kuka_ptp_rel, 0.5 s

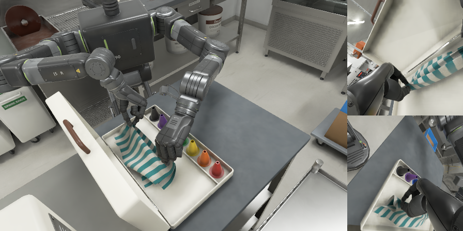R joints 114 32 -93 101 98 -71 -32, 497 -75 971, 33 -33 -89, -4 93 -36, 0, tips 14 39 123, 17 54 124, 6 45 62, -10 43 56, -22 42 51. L joints 89 17 -66 65 81 -50 -22, 688 -16 971, 33 -17 -93, -44 84 -31, 0, tips 16 -39 123, 17 -54 125, 6 -45 62, -10 -43 56, -22 -42 50. Torso joints 209. Base. Camera 1027 -93 1508, -67 21 -72, 37 92 -8

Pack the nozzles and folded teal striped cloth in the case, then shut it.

R: PTP_REL {A1 -3.15, A2 -1.41, A3 -2.42, A4 1.79, A5 -2.46, A6 7.09, A7 3.04}
R: GRIP(0.3)
L: PTP_REL {A1 -1.16, A2 3.37, A3 -3.52, A4 3.52, A5 -1.68, A6 -1.08, A7 1.00}
